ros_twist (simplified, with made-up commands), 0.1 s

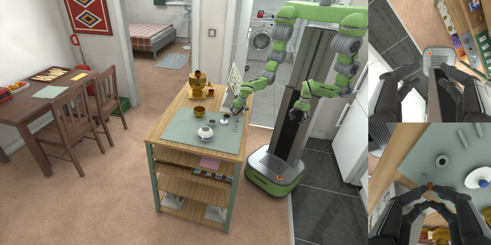R 454 -231 912, -8 -34 -94, 98 -19 -1, 10, tips 19 -12 146, 18 14 146, -18 6 146, -18 -6 146. L 237 133 935, 0 0 -100, 0 -100 0, 40, tips 18 28 146, 18 -28 146, -18 -28 146, -18 28 146. Base. Camera 1596 585 1794, -51 -63 -58, -77 63 -2

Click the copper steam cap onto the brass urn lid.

right_twist: {linear: {x: 0.089, y: -0.198, z: 0.098}, angular: {x: 0.00, y: 0.06, z: 0.29}}
right_gripper: {position: 0.000}
right_thumb: {thumb_x: 0.000, thumb_y: 0.000, thumb_z: 0.000}
right_index: {index_x: 0.000, index_y: 0.000, index_z: 0.000}
right_middle: {middle_x: 0.000, middle_y: 0.000, middle_z: 0.000}
right_ring: {ring_x: 0.000, ring_y: 0.000, ring_z: 0.000}
left_twist: {linear: {x: 0.000, y: 0.000, z: 0.000}, angular: {x: 0.00, y: 0.00, z: 0.00}}
left_gripper: {position: 0.040}
left_thumb: {thumb_x: 0.000, thumb_y: 0.000, thumb_z: 0.000}
left_index: {index_x: 0.000, index_y: 0.000, index_z: 0.000}
left_middle: {middle_x: 0.000, middle_y: 0.000, middle_z: 0.000}
left_ring: {ring_x: 0.000, ring_y: 0.000, ring_z: 0.000}
cmd_vel: {linear: {x: 0.000, y: 0.000}, angular: {z: 0.00}}
